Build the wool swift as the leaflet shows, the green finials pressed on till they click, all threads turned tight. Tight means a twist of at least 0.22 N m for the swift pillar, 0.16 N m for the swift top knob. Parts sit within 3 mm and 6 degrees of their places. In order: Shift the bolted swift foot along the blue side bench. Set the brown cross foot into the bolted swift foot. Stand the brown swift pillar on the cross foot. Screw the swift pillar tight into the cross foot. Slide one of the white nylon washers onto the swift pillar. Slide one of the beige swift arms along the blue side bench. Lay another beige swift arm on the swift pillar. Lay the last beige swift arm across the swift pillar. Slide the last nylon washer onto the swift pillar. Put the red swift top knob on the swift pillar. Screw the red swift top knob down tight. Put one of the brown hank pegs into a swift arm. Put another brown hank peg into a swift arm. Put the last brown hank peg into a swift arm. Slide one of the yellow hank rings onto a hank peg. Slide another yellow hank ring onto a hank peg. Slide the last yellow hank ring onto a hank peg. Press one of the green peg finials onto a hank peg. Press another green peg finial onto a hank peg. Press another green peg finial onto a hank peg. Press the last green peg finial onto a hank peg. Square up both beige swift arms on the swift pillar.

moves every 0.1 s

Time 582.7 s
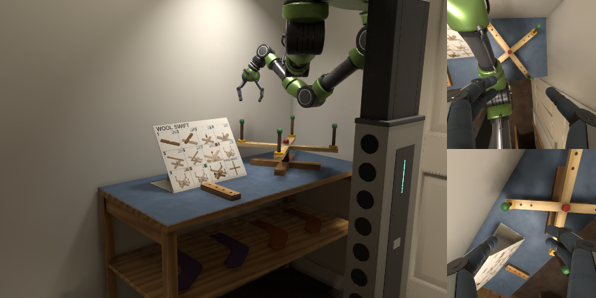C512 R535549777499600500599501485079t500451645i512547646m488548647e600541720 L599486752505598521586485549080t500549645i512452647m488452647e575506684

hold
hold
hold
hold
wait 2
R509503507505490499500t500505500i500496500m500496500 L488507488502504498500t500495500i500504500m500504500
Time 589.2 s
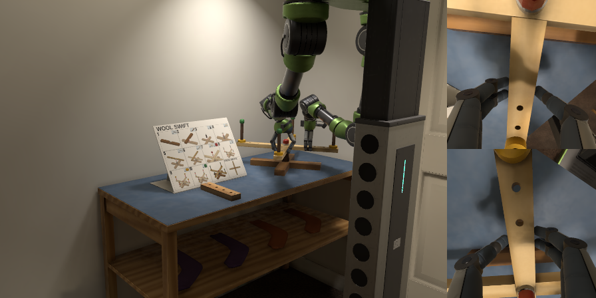C512 R608608764499600500471500404038t500472646i512527647m488527647e644576673 L573609745500600501596500471038t500528646i512473647m488473647e561545663

Rt500505499i500497499m500496499 Lt500495499i500504499m500503499
Rt500508497i500494498m500494498 Lt500492497i500506498m500505498
Lt500492498
Rt500509498i500493499m500493499 Lt500492498i500507499m500506499
Rm500493499
hold
Rt500508498 Li500507498
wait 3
R500499499
hold
R500499499500499500500
hold
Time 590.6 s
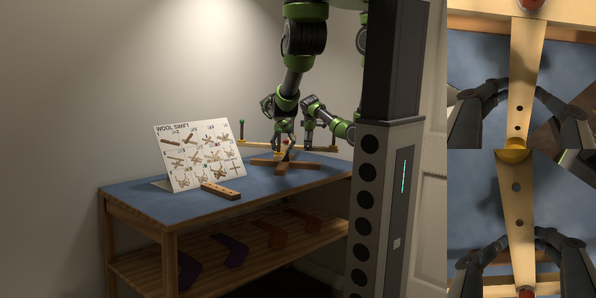C512 R608608764499600500471500404036t500473645i512526647m488526647e644576673 L573609745500600501596500471036t500527645i512474646m488474646e561545663

R500499499
hold
hold
R500499499
hold
R500499500
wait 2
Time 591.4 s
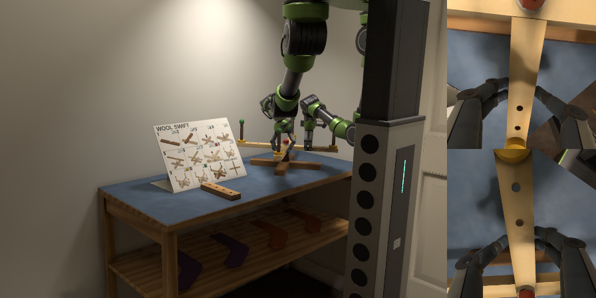C512 R608608764499600500472500404036t500473645i512526647m488526647e643576674 L573609745500600501596500471036t500527645i512474646m488474646e561545663

hold
R500499499500499500500t500506499i500495499m500494499 L500498498500499500500t500494499i500505499m500505499
R500499499501498500500t500502500i500498500m500498500 L500498498500498500500t500498500i500502500m500502500
R500499499501499500500t500499500i500501500m500501500 Lt500501500i500499500m500499500
R500496498500501500500t500498500i500502500m500502500 L500497498500500500500t500502500i500498500m500498500
R500483499t500497500i500503500m500504500 L498483498t500503500i500496500m500496500
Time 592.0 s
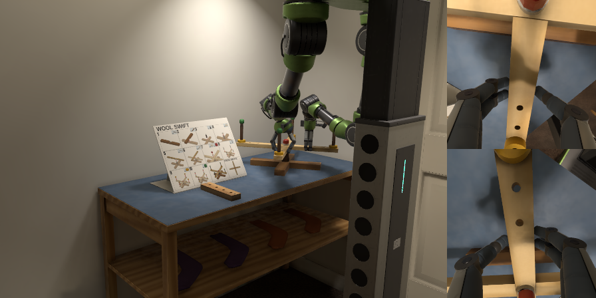C512 R609608764499600500473500404039t500471645i512527647m488527647e644576673 L573608745500600500596500472039t500529645i512473647m488472646e561545663

R503467502500502499500t500496500i500504500m500505500 L494467496501499499500t500504500i500495500m500495500
R515460513499504498500t500488500i500512500m500512500 L479460489502493498500t500512500i500488500m500488500
R529462525498507497500t500481500i500519500m500518500 L461464481502488496500t500518500i500482500m500482500
R543476534498509497500t500484500 L446478472503485496500
R553490537498511498500 L438491466503484495500
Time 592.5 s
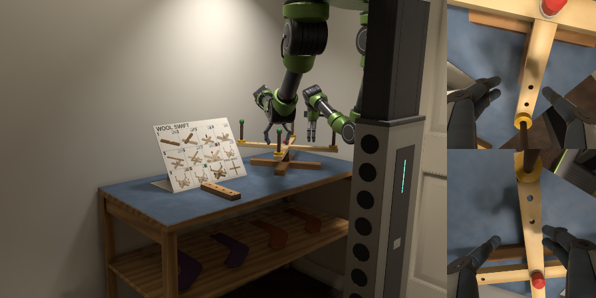C512 R614597769501600499468499405068t500457646i512542647m488541647e641574682 L566597742502600502598498479067t500543646i512459647m488458647e556551657

R560502535499511500500 L436504461503484496500t500504500
R565508531500512501500 L439511456502485496500
R569511520500512501500 L446517449503487498500i500499500
R571510509501512501500 L456520443504489499500
R572508496502511500500 L469523436505492501500
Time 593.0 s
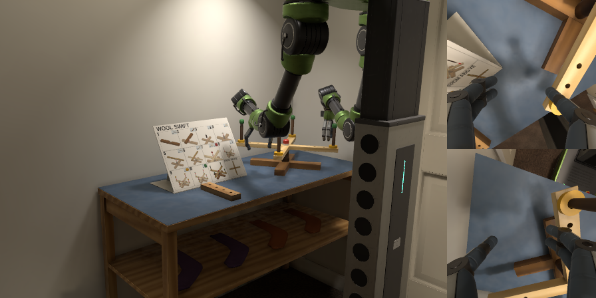C512 R640599781500600497452497412079t500451646i512548647m488547647e645573687 L540601725507599508600493500079t500549645i512453647m488452646e548562640

R572505485502511500500 L483525432505494502500
R570502477503511500500 L498528430503497504500
R566500472502510500500 L510531432501499506500
R557500473502509499500 L520533435500500507500
R545499477501507499500 L526533440499501507500
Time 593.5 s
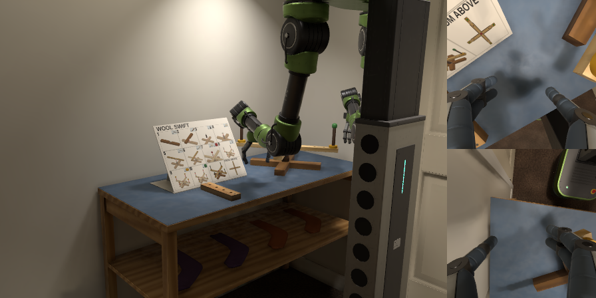C512 R667600774499600500440499420080t500451646i512548647m488547647e650575679 L538612699501599513600498505079t500549645i512452647m488452646e555573614

R529500484501505499500 L526529448499501506500
L522524458499501505500
L515516473
hold
L503503494
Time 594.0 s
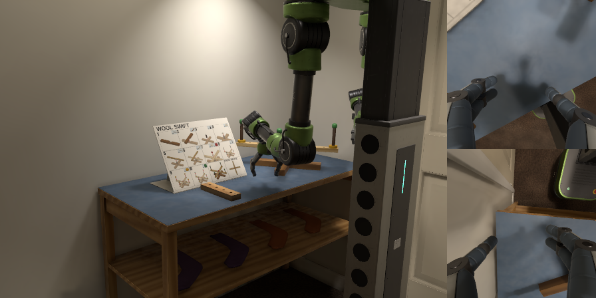C512 R674601770500600501437500422080t500451646i512548647m488547647e650576676 L546621684495599512600505504079t500549645i512452647m488452646e563576597

hold
hold
hold
hold
hold
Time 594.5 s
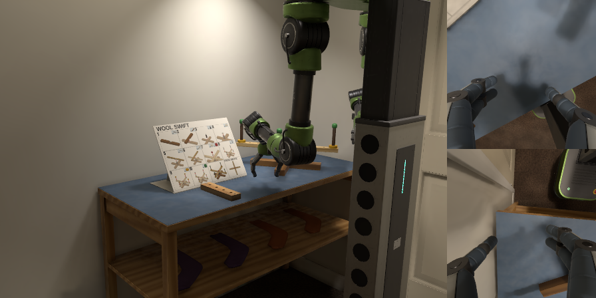C512 R674601770500600501437500422080t500451646i512548647m488547647e650576676 L546621684495599512600505504079t500549645i512452647m488452646e563576597

hold
hold
hold
hold
hold
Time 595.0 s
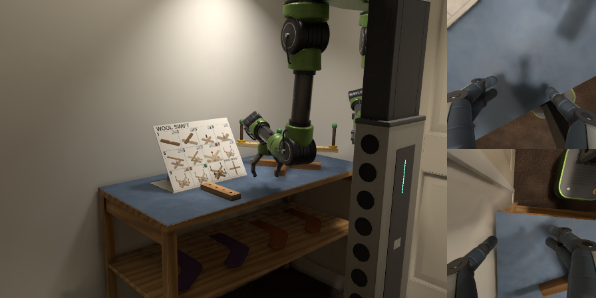C512 R674601770500600501437500422080t500451646i512548647m488547647e650576676 L546621684495599512600505504079t500549645i512452647m488452646e563576597

done
